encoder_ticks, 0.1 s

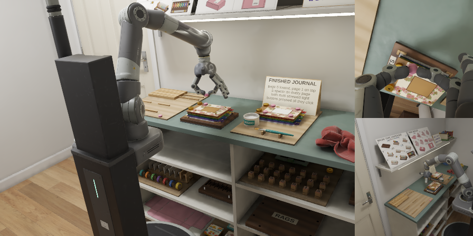R joints -29 24 -41 101 -2 71 30, 587 -35 924, 1 -1 -100, 38 -92 1, 13, tips 0 -21 158, 30 101 174, 0 15 160, -30 100 173. Torso joints 632. Base. Camera -722 -909 1435, 71 60 -37, 61 -79 -11
1720,2324,1587,3198,2023,2857,2389,13,0,-21,158,30,101,174,0,15,160,-30,100,173,632,0,0,2048

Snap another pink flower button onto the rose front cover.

1775,2305,1585,3230,2019,2844,2305,0,0,-18,156,30,100,174,0,10,158,-30,100,173,632,0,0,2048
